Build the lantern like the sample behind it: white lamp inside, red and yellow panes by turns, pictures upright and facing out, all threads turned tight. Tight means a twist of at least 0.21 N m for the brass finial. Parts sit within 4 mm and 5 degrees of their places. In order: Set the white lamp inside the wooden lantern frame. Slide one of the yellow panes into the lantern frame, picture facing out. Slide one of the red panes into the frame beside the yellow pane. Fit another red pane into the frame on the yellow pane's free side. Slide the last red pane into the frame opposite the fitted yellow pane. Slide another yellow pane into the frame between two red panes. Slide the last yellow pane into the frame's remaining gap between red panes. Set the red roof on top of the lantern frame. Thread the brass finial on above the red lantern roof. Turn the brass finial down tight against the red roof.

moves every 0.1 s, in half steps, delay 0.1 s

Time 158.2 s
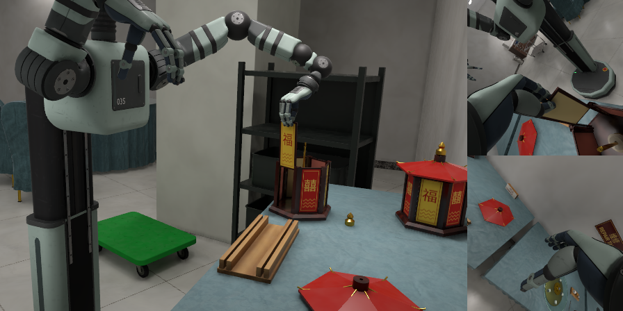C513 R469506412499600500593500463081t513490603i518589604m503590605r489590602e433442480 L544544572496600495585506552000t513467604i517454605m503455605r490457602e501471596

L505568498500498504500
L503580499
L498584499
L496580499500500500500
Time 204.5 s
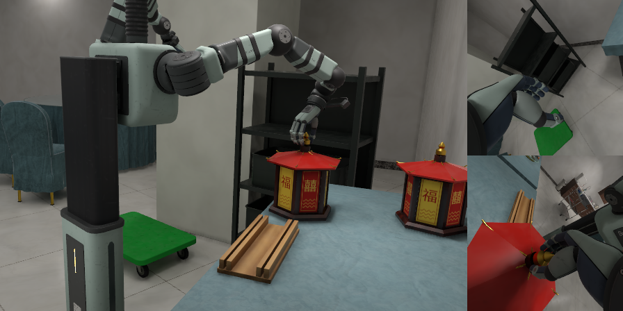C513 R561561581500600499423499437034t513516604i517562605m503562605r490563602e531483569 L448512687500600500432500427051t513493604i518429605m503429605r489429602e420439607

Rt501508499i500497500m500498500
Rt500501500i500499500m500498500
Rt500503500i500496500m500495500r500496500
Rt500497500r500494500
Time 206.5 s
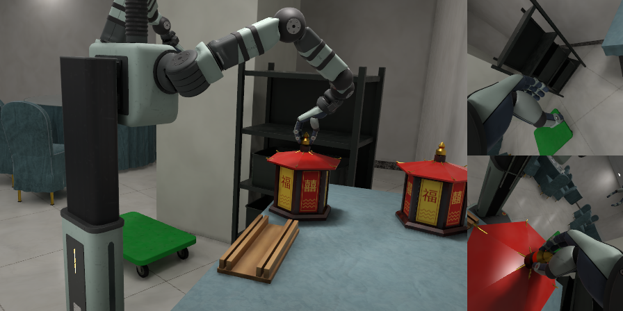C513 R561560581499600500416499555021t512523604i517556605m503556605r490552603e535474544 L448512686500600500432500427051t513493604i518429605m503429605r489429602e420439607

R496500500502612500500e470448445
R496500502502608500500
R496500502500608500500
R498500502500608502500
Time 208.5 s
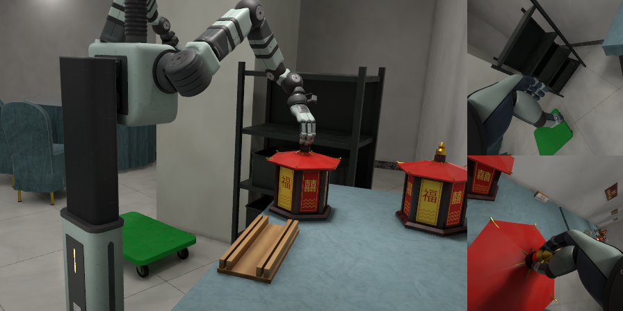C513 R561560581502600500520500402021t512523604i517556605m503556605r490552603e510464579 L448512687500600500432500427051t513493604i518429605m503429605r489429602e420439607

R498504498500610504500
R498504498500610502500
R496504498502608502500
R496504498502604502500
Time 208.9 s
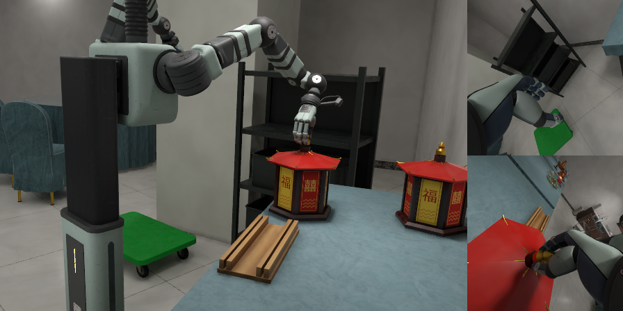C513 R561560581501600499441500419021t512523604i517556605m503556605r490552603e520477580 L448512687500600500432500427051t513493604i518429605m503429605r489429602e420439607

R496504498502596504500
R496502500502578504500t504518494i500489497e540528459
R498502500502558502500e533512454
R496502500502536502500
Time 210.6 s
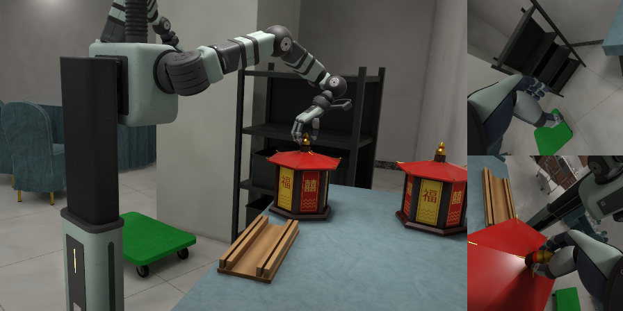C513 R561560581500600499405499467025t513520604i518559605m503557605r490553603e530483570 L448512687500600500432500427051t513493604i518429605m503429605r489429602e420439607

R494498503502404500500t500493500i500506500m500508500r500509500
R494498503500394500500t500495500m500506500r500509500
R496498500500392498500r500506500
R496498498500392498500
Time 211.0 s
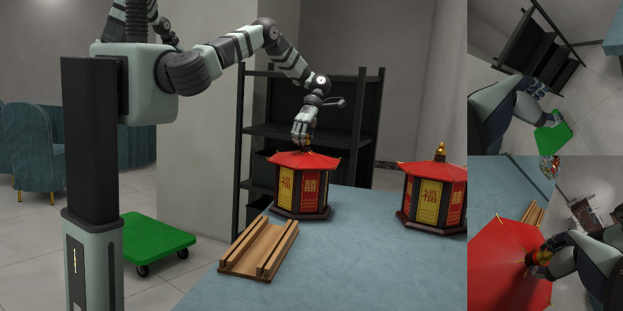C513 R561560581499600500449499414038t513514604i518564605m503565605r490562603e520476579 L448512687500600500432500427051t513493604i518429605m503429605r489429602e420439607

R498498498500394500500
R498500498500392500500
R498500500502394498500
R498498500502394498500e454454487
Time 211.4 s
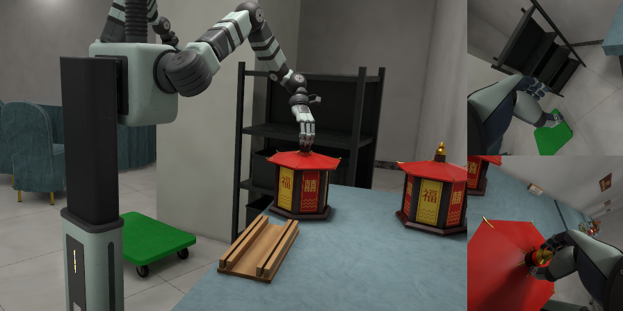C513 R561560581499600499529499404039t512514604i518565605m503566605r490565603e509464581 L448512687500600500432500427051t513493604i518429605m503429605r489429602e420439607

R498498500502390498500
R498498498502392498500
R498498498502392500500
R500498498502392500500
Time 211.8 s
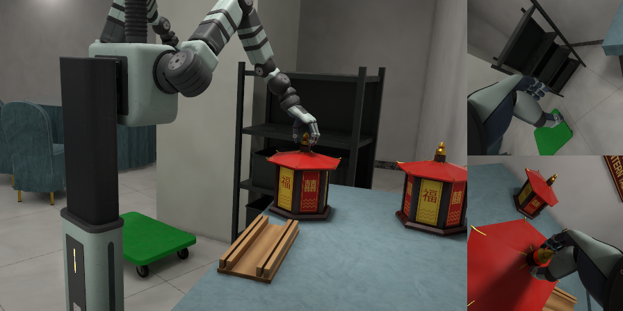C513 R560560582500600500589500455039t513514604i518565605m503566605r490565603e501455575 L448512687500600500432500427051t513493604i518429605m503429605r489429602e420439607

R500498498502398498500e536478428
R500498498502404496500
R500496500500408496500
R500496500500408498500
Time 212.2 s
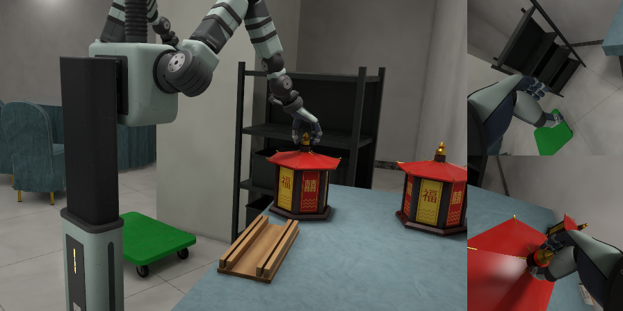C513 R560560582500600500596500529039t513514604i518565605m503566605r490565603e508449559 L448512687500600500431500427051t513493604i518429605m503429605r489429602e420439607

R500496498500408498500
R498496498500400498500
R498496498500392498500
R498498498500388498500
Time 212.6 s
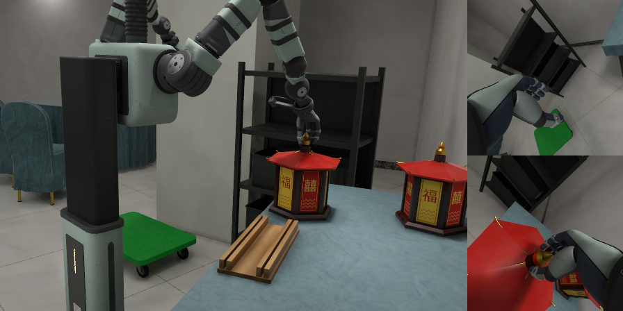C513 R560560581500600500554500584039t513514604i518565605m503566605r490565603e519452538 L448512686500600500431500427051t513493604i518429605m503429605r489429602e420439607

R496500498500388498500
R496500498500390498500
R496498498500392500500
R494498499498392500500
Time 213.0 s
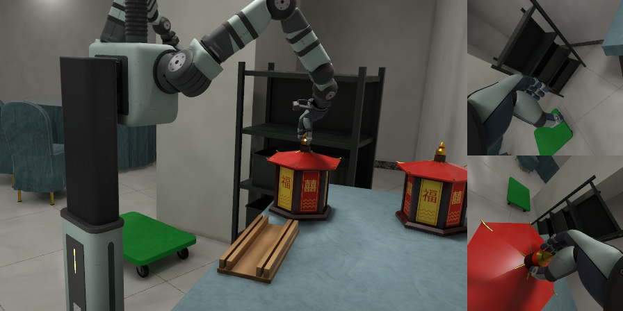C513 R561560581500600501474499596039t513514604i518565605m503566605r490565603e528462536 L448512687500600500432500427051t513493604i518429605m503429605r489429602e420439607

R496500496498390498500
R496500498500390498500
R496500498500392500500
R498498498498394500500
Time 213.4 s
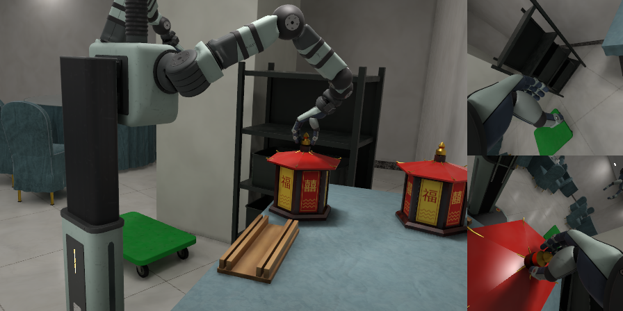C513 R561560581500600501411500545039t513514604i518565605m503566605r490565603e535474545 L448512687500600500431500427051t513493604i518429605m503429605r489429602e420439607

R498498498498394498500
R496498498498402498500
R496498498498412500500t500502500i500498500m501497500r500498500
R496498498498432500500t500504500m501499500e480508555
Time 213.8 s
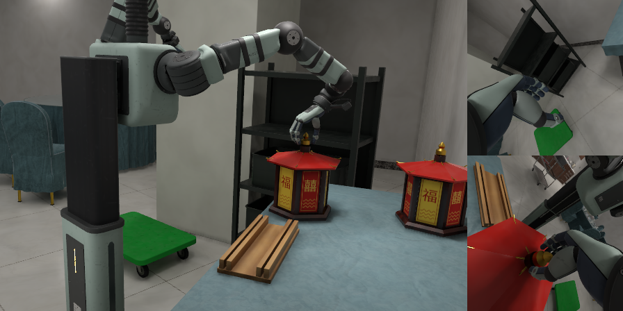C513 R561560581500600500405500469039t513514604i518565605m503566605r490565603e536482558 L448512687500600500431500427051t513493604i518429605m503429605r489429602e420439607

R496498498500456500500t500500501i499500500
R496498498500478500500t500502500i500498500m500499500
Rt500500501i500499500
Rt500501500
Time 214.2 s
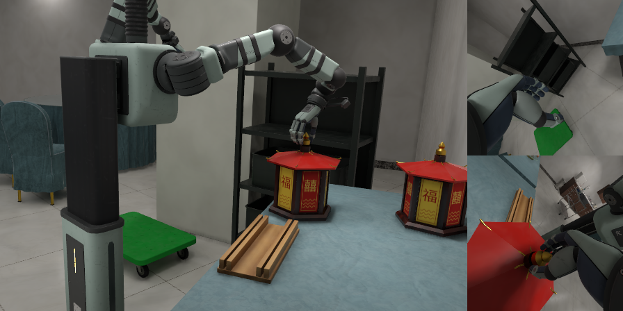C513 R561560581499600500422499437036t513515605i518563605m504564605r490563603e532483567 L448512687500600500432500427051t513493604i518429605m503429605r489429602e420439607

hold
Rt500503500i500498500m500498500r500497500e496496504
R494498501500500498500t500502500i500499500m500499500r500496500
Rt500507499i500497500m500498500r500494500
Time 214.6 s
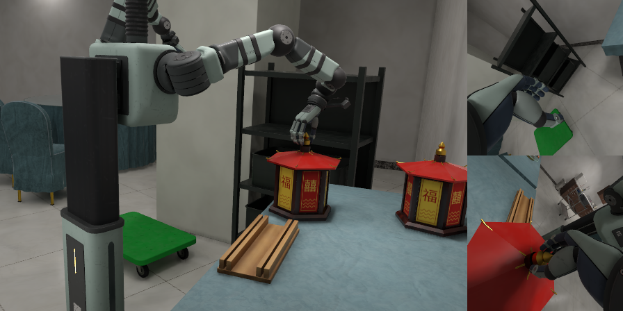C513 R561560581499600500422499437033t513517605i518562605m504563605r490562603e532483568 L448512687500600500431500427051t513493604i518429605m503429605r489429602e420439607

Rt500502500i500498500m500498500r500498500
Rt500501500i500495500m500495500r500496500
Ri500495500m500495500r500494500
Ri500495500m500495500
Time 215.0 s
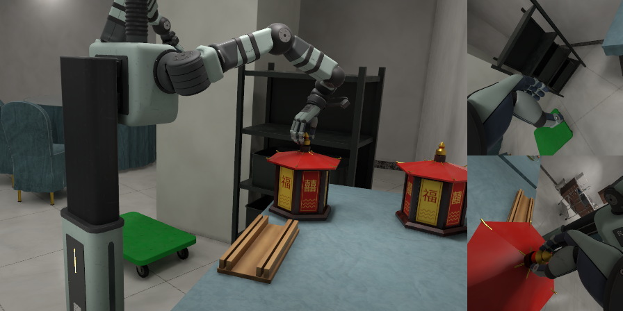C513 R561560582500600500423500437028t513519605i518559605m504560605r490558603e531482568 L448512687500600500432500427051t513493604i518429605m503429605r489429602e420439607

Ri500495500m500495500r500494499
Ri499500500m500495500r500494499
Ri500501500m500497500r500494500
Rt500510498i500495498m500499499r500499500
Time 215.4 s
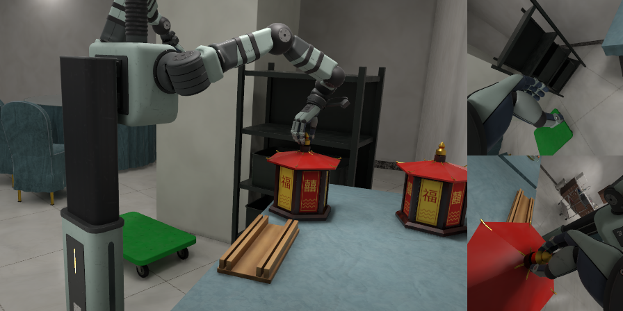C513 R561560581500600500422500437024t513518605i518555606m504554606r490550602e531482568 L448512687500600500432500427051t513493604i518429605m503429605r489429602e420439607

R498500500t501517496i500490497m500497498
R498500500500506498500t501517496
R496500498500524498500m500495498
R496502498500544500500i499490498
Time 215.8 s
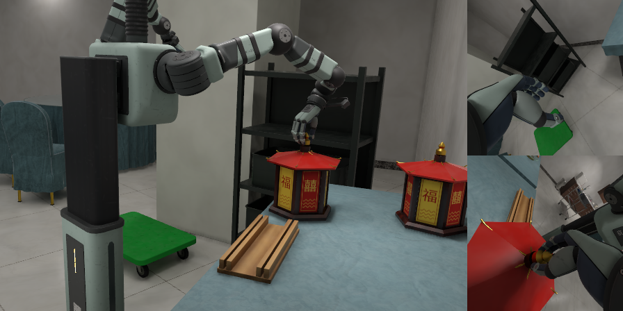C513 R561560581500600499421500438022t513521604i518555605m503555605r490548602e531482568 L448512687500600500431500427051t513493604i518429605m503429605r489429602e420439607

R496502498500566500500
R496502498502586500500t502517495i499489497m500494498
R494502499502600500500t502519494i499489496
R494502501500606500500t503520494i499488496m500493498
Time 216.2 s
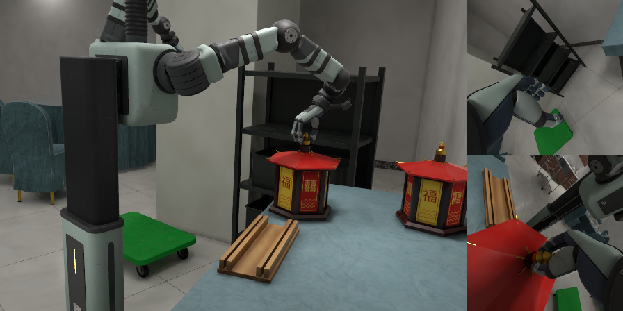C513 R561560581500600499402500481021t512521604i518554606m503555605r490549602e535480557 L448512687500600500431500427051t513493604i518429605m503429605r489429602e420439607

R496502500500608502500
R496500500502612502500
R496500502500612500500
R496500502500612500500e471448443
